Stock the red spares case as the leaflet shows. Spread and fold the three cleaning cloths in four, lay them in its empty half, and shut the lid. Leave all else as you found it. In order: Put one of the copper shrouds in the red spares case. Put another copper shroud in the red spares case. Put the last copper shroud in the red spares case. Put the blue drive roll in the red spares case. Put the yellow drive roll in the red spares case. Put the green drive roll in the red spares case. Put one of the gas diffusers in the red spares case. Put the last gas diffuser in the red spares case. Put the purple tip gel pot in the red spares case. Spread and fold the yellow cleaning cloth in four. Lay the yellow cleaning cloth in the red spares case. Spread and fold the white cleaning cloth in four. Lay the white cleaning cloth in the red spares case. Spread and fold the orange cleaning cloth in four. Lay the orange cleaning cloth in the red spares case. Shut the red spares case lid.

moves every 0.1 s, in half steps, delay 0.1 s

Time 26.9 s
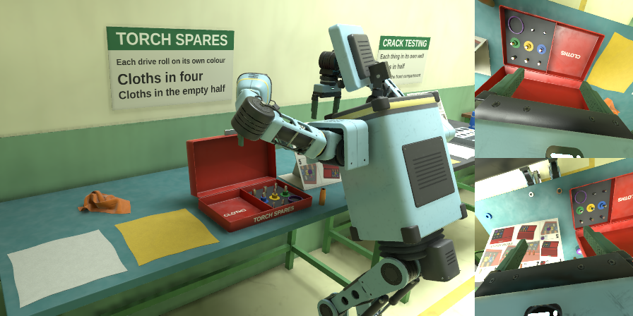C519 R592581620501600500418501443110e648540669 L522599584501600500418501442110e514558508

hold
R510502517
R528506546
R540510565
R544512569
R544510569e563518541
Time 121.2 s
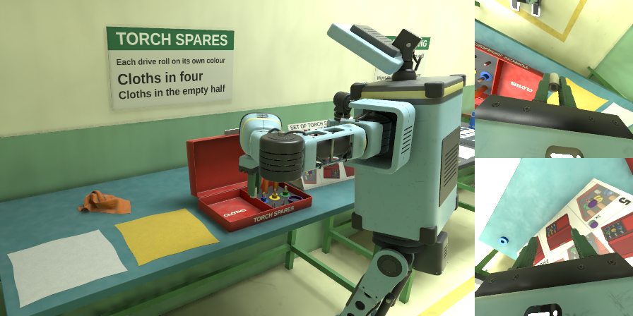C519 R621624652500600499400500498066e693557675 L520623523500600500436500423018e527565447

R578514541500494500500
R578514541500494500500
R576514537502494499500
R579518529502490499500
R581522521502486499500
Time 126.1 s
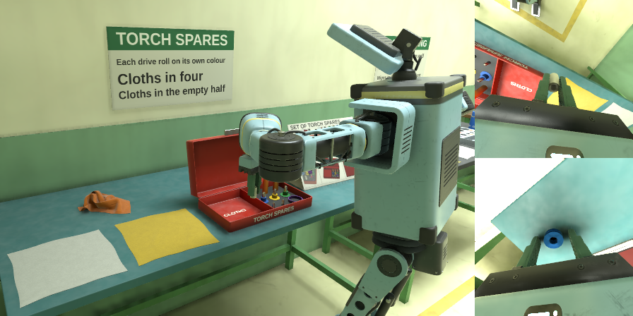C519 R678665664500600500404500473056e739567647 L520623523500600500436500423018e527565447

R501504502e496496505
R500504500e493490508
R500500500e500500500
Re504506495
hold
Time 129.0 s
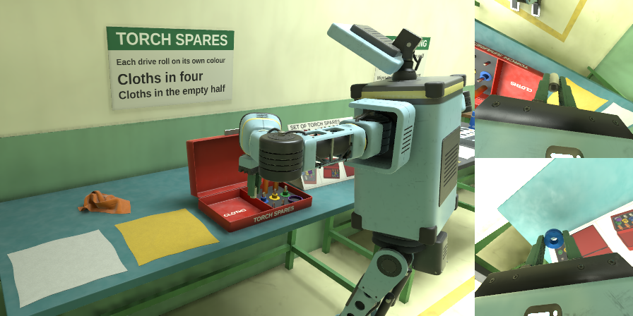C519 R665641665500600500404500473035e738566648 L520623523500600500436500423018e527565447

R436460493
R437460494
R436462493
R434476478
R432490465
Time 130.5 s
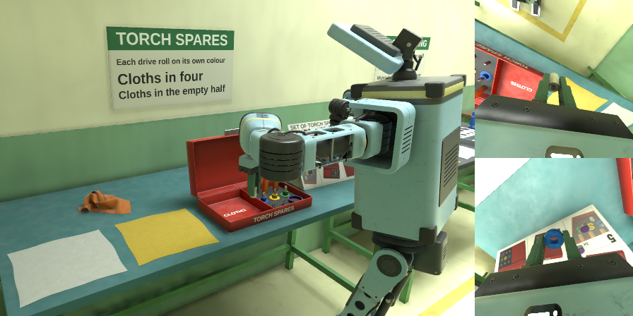C519 R613630642500600501405501470035e679562678 L520623523500600500436500423018e527565447

R438506455500490500500
R438506455500488500500
R438504455500488500500e416498486
R438504455500488500500e418498482
R438506455501490502500e423502477
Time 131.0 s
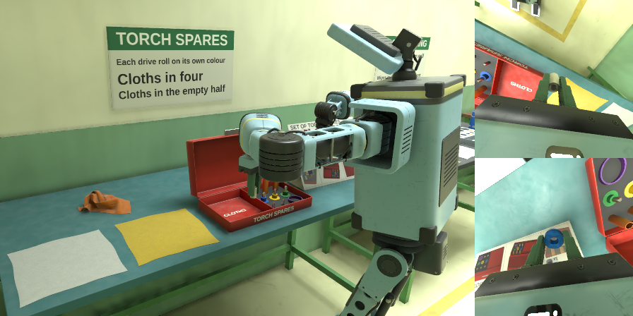C519 R594632629501600500409501459035e655563676 L520623523500600500436500423018e527565447

R438506455501490502500e425504474
R439504457498488501500
R436506456498488501500
R430504455500488500500
R425506453500486500500
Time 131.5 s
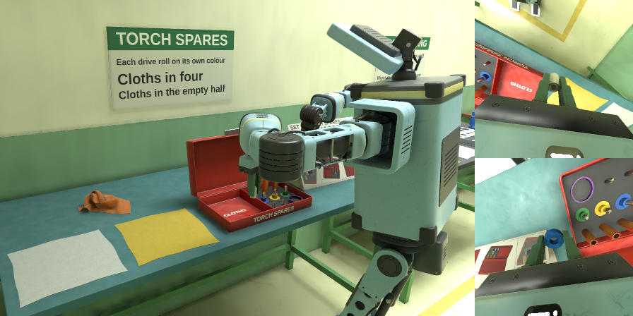C519 R576633617500600500414500450035e635565668 L520623523500600500436500423018e527565447

R424506451500486500500
R424506451501486502500
R422506452501486502500
R422506452500486500500
R422506452498486501500
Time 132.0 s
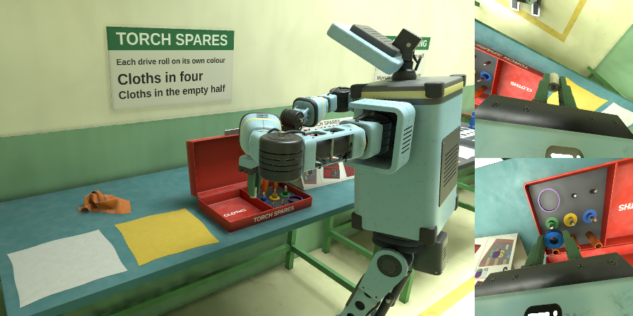C519 R555635604501600501421501439035e615567654 L520623523500600500436500423018e527565447

R422504452499486503500
R422506452501486502500
R429506456501488502500
R456504472501492502500
R483500491
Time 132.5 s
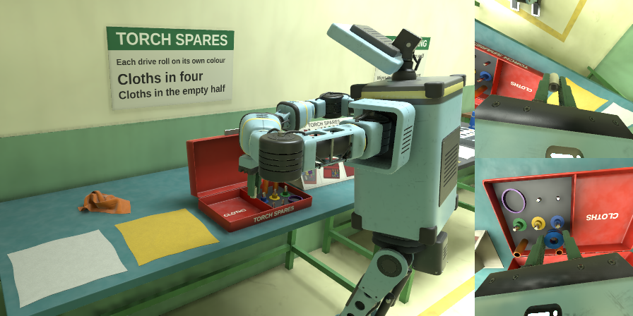C519 R537637592501600500428501430035e600570633 L520623523500600500436500423018e527565447

hold
hold
hold
hold
R500524500
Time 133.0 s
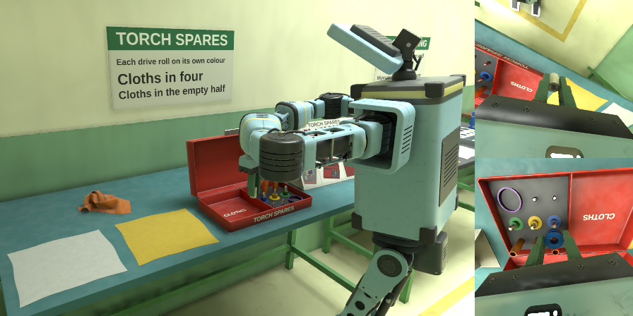C519 R535637591500600501429500429035e599570631 L520623523500600500436500423018e527565447

R501546502
R501558502497500499500
R498550501
R499532498
R500510500
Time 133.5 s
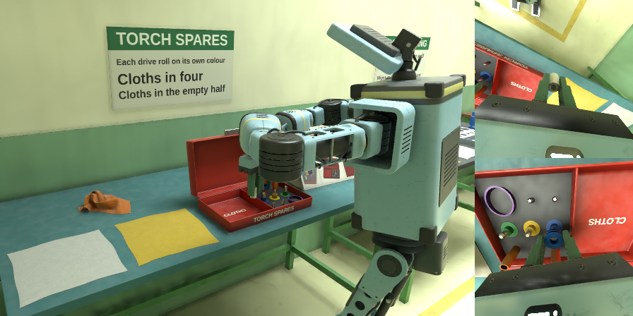C519 R535649591501600500429500429035e599576630 L520623523500600500436500423018e527565447

R500500500
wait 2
R500502500
R500504500
R500506500
R500506500
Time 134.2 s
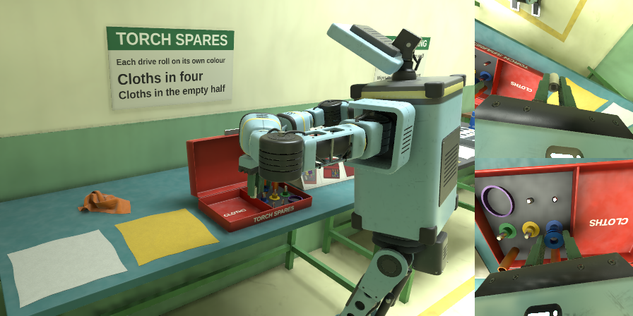C519 R535650591500600500429500429035e599578629 L520623523500600500436500423018e527565447

R500506500
R500506500
R500506500
R500506500
R500506500
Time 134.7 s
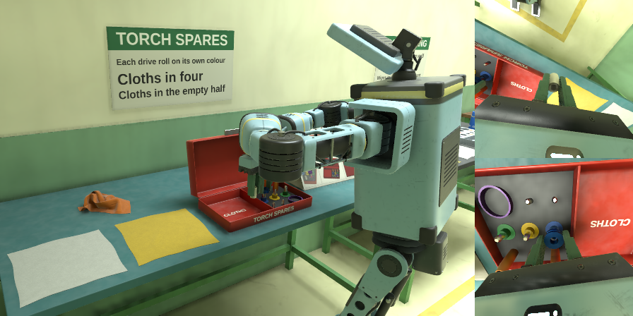C519 R535651591500600500429500429035e599579629 L520623523500600500436500423018e527565447

R500506500
R500506500
R502508499
R502508499
R502506499
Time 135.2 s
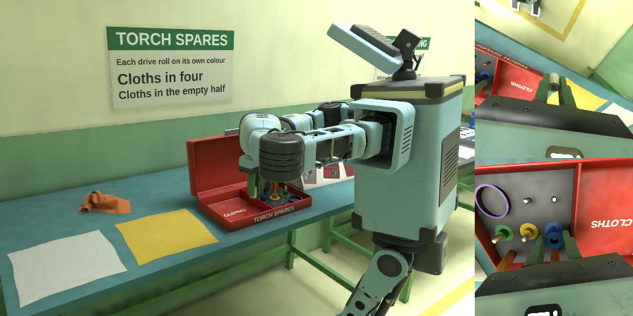C519 R534653591500600500429500429035e599579628 L520623523500600500436500423018e527565447

R502506499
R502506499
R502506499
R502506499
R500506500
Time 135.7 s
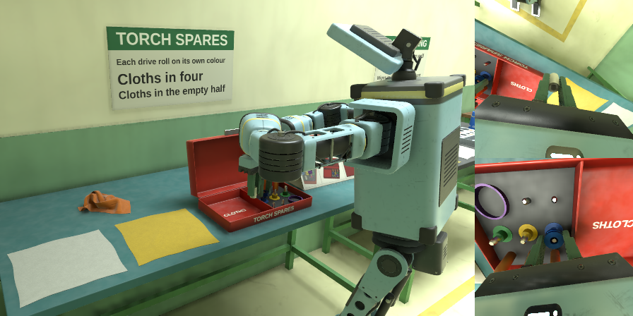C519 R534655591500600500429500429035e599580628 L520623523500600500436500423018e527565447

R500506500
R500506500
R500506500
R500506500
R500506500
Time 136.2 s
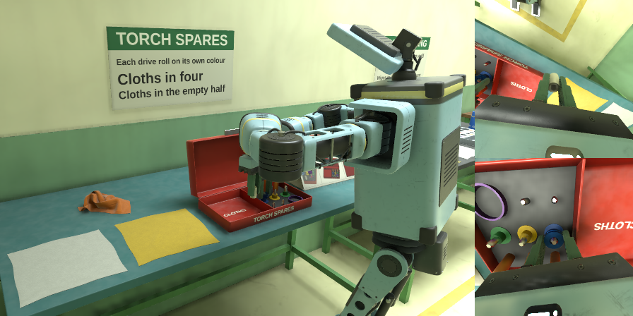C519 R534657591500600500429500429035e599581627 L520623523500600500436500423018e527565447

R500506500
R500508500
R500510500500502500500
R500500500500500500500
hold
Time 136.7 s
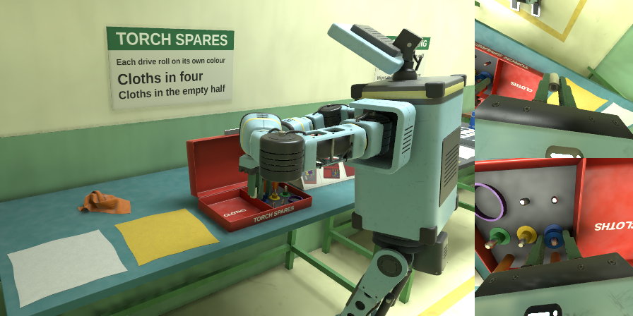C519 R534657591500600500429500430035e599582627 L520623523500600500436500423018e527565447

hold
hold
hold
R500500500500500500510
R500500500500500500507
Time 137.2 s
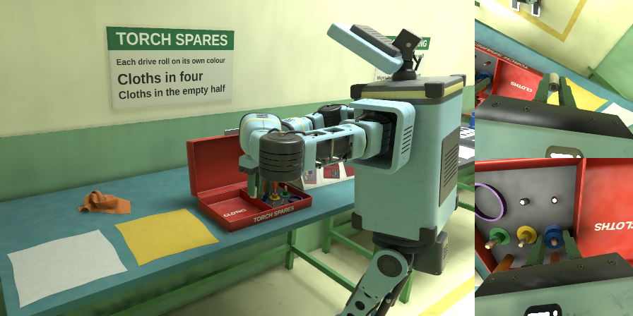C519 R534657591500600500429500429034e599582627 L520623523500600500436500423018e527565447

hold
hold
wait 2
R500480500
R500442500
R501420502
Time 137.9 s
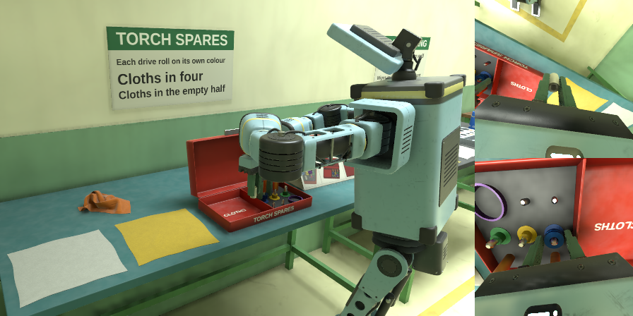C519 R535656591500600500429500429041e599581628 L520623523500600500436500423018e527565447

R505428504
R506438503
R506440503
R507438505
R507438505
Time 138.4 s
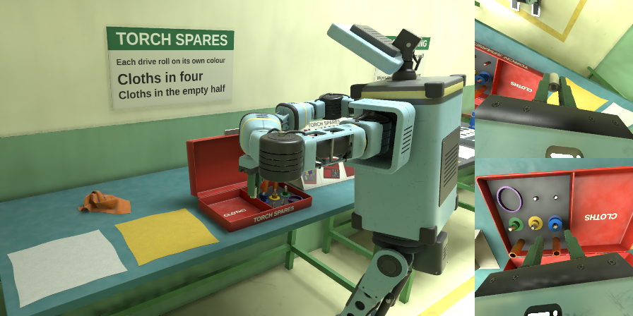C519 R535637592500600500429500429041e600570633 L520623523500600500436500423018e527565447

R505452504
R501478502
hold
hold
B500499501
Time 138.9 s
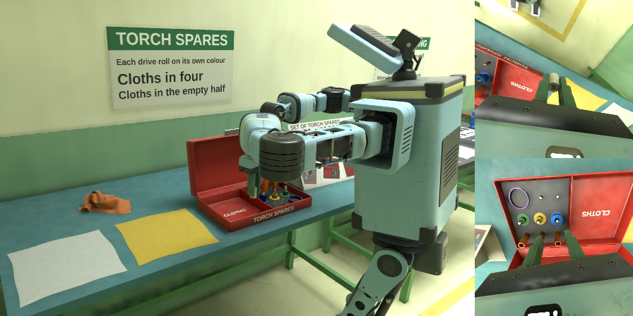C519 R536627593500600500429500429041e601565634 L520623523500600500436500423018e527565447

B499495506
B499490512
B498484519
R504500503 B498479525
B497475530
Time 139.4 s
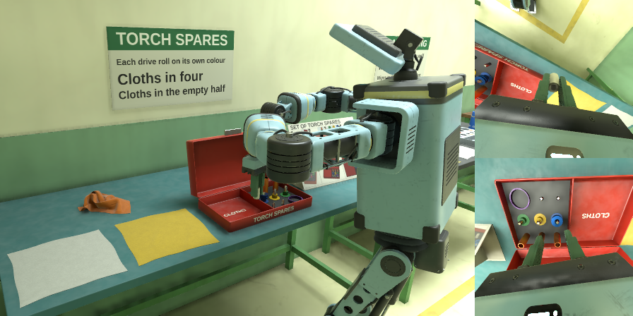C519 R537627592500600500432500427041e601565636 L523623522500600500439500421018e534565446

B497471534
B497468538
B497465541
B497464543
B497464544
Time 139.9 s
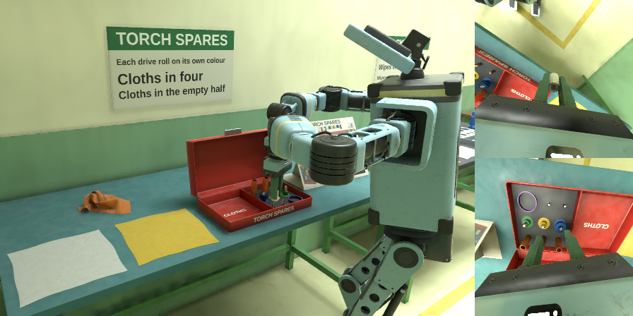C519 R543627591500600500442500419041e600565642 L539623519500600500450500413018e559565445

B497464543
B496465542
B496466540
B497469537
B498472533
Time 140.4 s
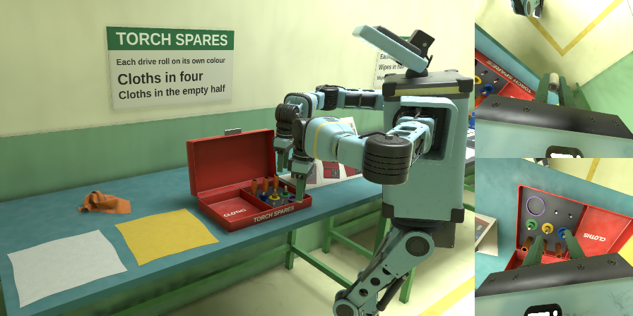C519 R551627590500600500456500410041e598565650 L557623518500600500465500407018e589565448

B498477528
B498481523
B498486517
B499491511
hold
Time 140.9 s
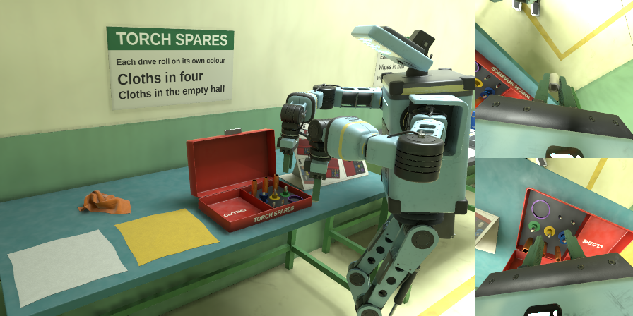C519 R555627590500600500465500406041e596565654 L569623519500600500474500403018e607565453

hold
hold
hold
hold
hold
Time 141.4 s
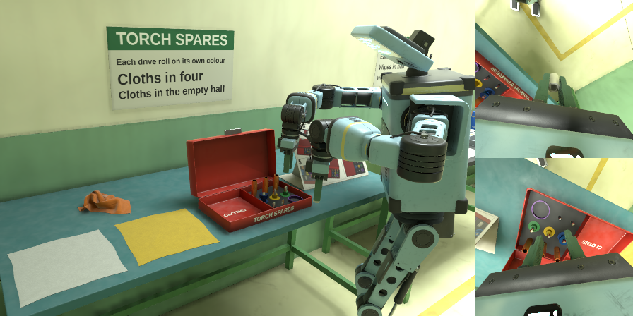C519 R555627589500600500466500406041e596565654 L569623519500600500475500403018e608565453

hold
hold
R500476520500506500516
R501452540500512498500
R500442550498516498500
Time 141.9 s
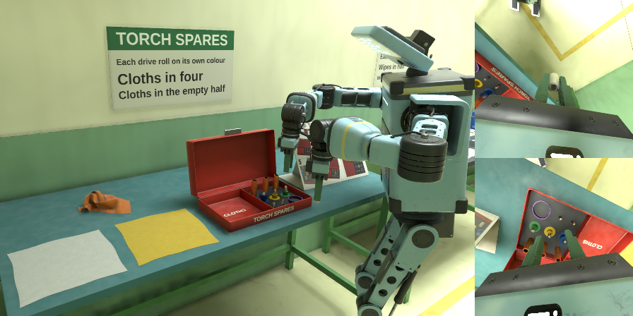C519 R555626591500600500464500407050e596564656 L569623519500600500475500403018e608565453

R502446548498516496500
R500444548500514496500
R500444546500514498500
R500444546500514498500
R502446550500516496500
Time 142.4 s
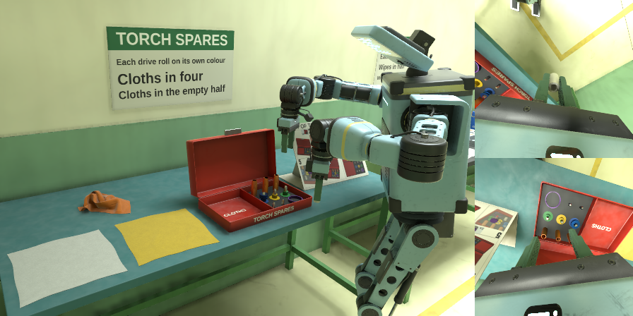C519 R555610604502600499451500413057e598556668 L569623519500600500475500403018e608565453

R509454561498514496500
R518462573498512496500
R523466578498512496500
R523464578498512496500
R523466578498510496500
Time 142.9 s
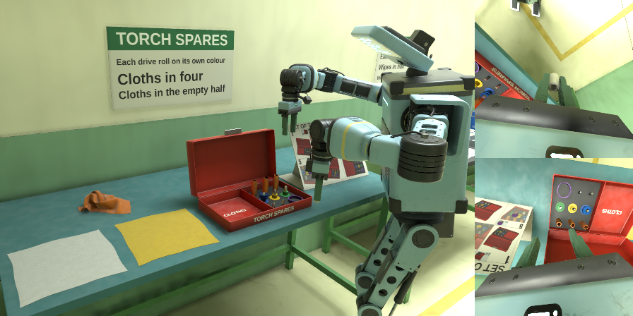C519 R558598621504600496440500420057e604551683 L569623519500600500475500403018e608565453

R522466576498510496500
R522466576498512494500
R525468578498512496500
R531480580498510496500e549492560
R539492579498510496500
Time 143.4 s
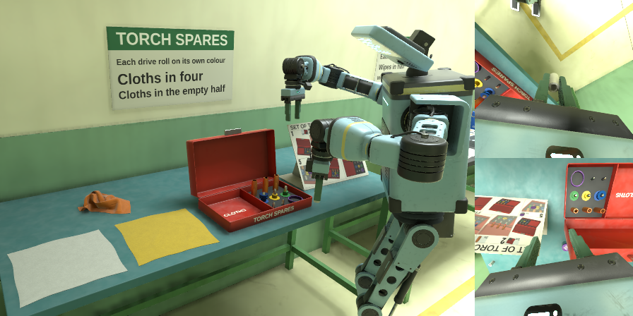C519 R565589642507599493432500426057e614549699 L569623519500600500475500403018e608565453

R543500577498510496500
R543500577496510498500
R543500579496510496500
R543500579498510496500
R543500579498510496500
